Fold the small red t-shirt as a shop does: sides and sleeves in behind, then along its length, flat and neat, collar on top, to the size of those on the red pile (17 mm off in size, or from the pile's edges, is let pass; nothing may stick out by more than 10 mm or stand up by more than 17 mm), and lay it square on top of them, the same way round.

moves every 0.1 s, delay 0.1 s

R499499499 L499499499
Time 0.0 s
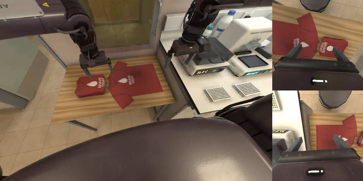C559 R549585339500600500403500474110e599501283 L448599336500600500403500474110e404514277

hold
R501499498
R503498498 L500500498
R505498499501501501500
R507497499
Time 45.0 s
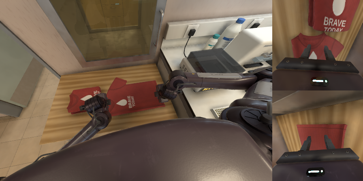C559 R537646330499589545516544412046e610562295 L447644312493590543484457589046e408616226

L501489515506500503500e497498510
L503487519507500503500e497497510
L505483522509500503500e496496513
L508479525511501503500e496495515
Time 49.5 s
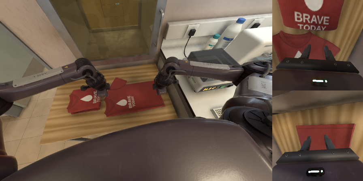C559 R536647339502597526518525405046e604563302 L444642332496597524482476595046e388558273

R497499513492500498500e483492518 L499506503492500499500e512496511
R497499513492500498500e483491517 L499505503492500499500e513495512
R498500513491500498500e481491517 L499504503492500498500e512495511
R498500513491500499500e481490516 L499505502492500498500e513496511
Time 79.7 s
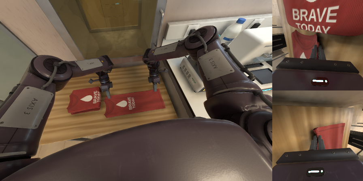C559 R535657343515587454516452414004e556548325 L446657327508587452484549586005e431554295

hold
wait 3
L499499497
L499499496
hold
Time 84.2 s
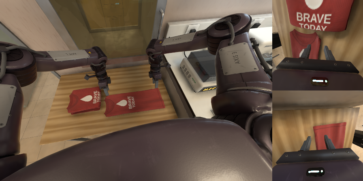C559 R534647349512595472517470406047e569539322 L445647332505596471482529594046e416541291

R500487498e497490501 L500487498e502490501
R500480499e497483501 L500480498e502483501
R499475499e498480501 L499475499e502480501
R499474498e497478501 L499474499e502479501
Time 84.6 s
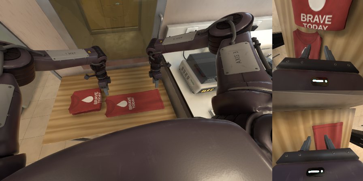C559 R534645349512595472517471406047e569540322 L445645332505596471482529594046e416542291

R500476498e497479501 L499476499e503479501
R500479499e496481501 L500480498e503481501
R499482499e496485501 L500483498e503485502
R499482499e496485502 L500483498e503485502
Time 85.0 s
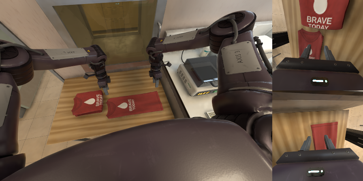C559 R534644349512595472517471406047e569538322 L445644332505596472482529594046e415540291

R500480499e496482501 L499480499e503483502
R500480499e496482501 L499481499e503483502
R500485498e495485502 L500485498e504486502
Re495492502 L500493498e505492503
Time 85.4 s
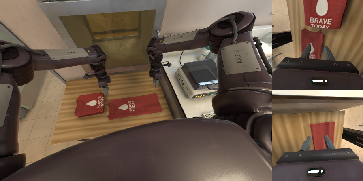C559 R534645349512595472517471406047e569539322 L444645332505596472482529594046e415541291

Le504499502
hold
R499498499
hold
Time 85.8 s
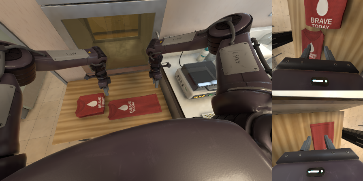C559 R534646349512595472517470406047e569539322 L444646332505596471482529594046e416540291

hold
B497498509
B491494525
B484490543
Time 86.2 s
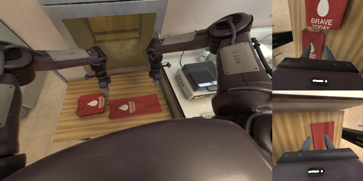C559 R534646349512595472517470406047e570539321 L445646332505596471482529594046e416540292

B480487555
B478486559
B480487555
B484489544
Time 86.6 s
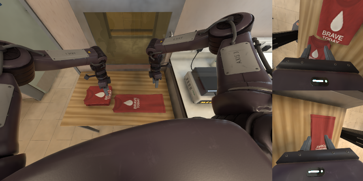C559 R534645349512595473517471406047e571539322 L445646332505596472482529594046e416540294

B490493528
hold
hold
hold
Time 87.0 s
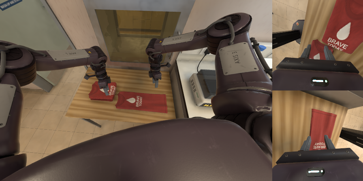C559 R534646350512595472517470406047e568539323 L444646333505596471482529594046e416541291

hold
hold
hold
hold
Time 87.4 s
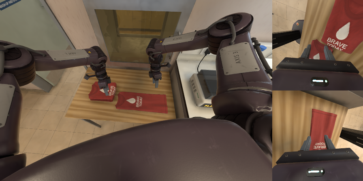C559 R534646349512595472517470406047e569539322 L445646332505596471482529594046e416540291

hold
R499500499500499500500 L502500498500499500500
R498501498500497501500 L505501497501497500500
R497502498501495501500 L508502496501495501500
